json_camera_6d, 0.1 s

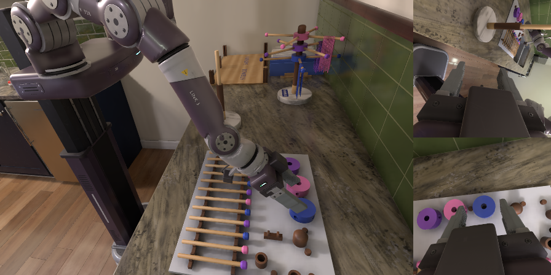R 203 127 533, 78 57 28, -13 58 -80, 68. L -103 -329 1029, 35 91 -24, -6 -23 -97, 66. Base. Camera 508, -11 -82 -57
{"right": {"position": [0.203, 0.127, 0.533], "rotation": [0.616, -0.587, -0.525, -0.135, 0.579, -0.804], "gripper": 0.068}, "left": {"position": [-0.103, -0.329, 1.029], "rotation": [0.936, -0.350, 0.030, -0.056, -0.232, -0.971], "gripper": 0.066}, "base": [0.000, 0.000, 0.000]}

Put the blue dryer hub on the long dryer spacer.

{"right": {"position": [0.213, 0.138, 0.539], "rotation": [0.617, -0.587, -0.524, -0.133, 0.578, -0.805], "gripper": 0.068}, "left": {"position": [-0.103, -0.329, 1.029], "rotation": [0.936, -0.350, 0.030, -0.055, -0.232, -0.971], "gripper": 0.066}, "base": [0.000, 0.000, 0.000]}
